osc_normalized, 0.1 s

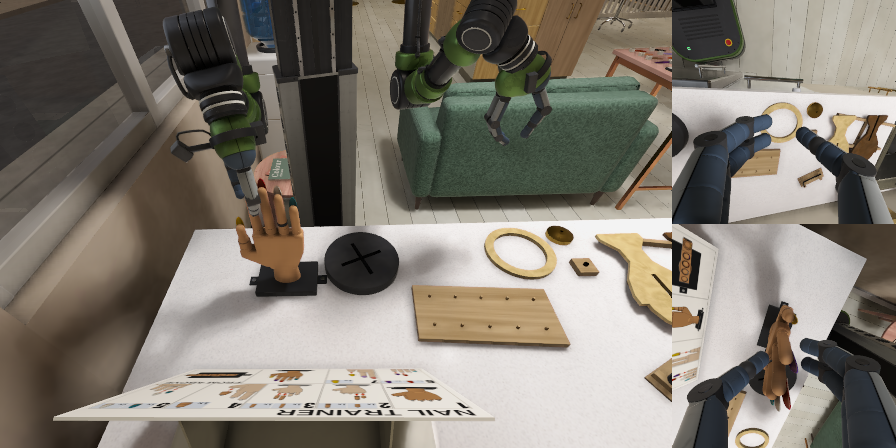R 465 -239 240, -7 -1 -100, -98 -18 7, 34, tips 0 -25 145, 12 26 147, -12 26 147. L 424 306 251, 6 20 -98, 26 94 21, 26, tips 0 22 145, 12 -21 147, -12 -21 147. Camera 920 -194 584, -70 16 -69, 26 97 -3

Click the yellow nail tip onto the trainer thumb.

[0.000, 0.000, 0.037, 0.000, 0.000, 0.000, 0.46, 0.000, 0.000, 0.000, 0.000, 0.000, 0.000, 0.000, 0.000, 0.000, 0.000, 0.000, 0.000, 0.000, 0.000, 0.000, 0.59, 0.000, 0.000, 0.000, 0.000, 0.000, 0.000, 0.000, 0.000, 0.000]
